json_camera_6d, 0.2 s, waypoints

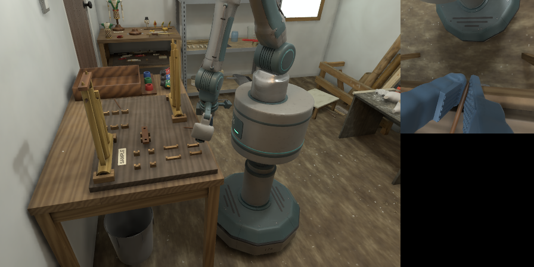R 31 -11 1048, 0 66 75, -9 75 -65, 4. Base. Camera 1356, 2 -83 -56
{"arm": {"position": [0.031, -0.011, 1.048], "rotation": [0.996, 0.068, -0.065, -0.094, 0.750, -0.655], "gripper": 0.004}, "base": [0.000, 0.000, 0.000]}

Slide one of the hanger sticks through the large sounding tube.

{"arm": {"position": [0.031, -0.013, 1.046], "rotation": [0.996, 0.068, -0.065, -0.094, 0.749, -0.656], "gripper": 0.000}, "base": [0.000, 0.000, 0.000]}
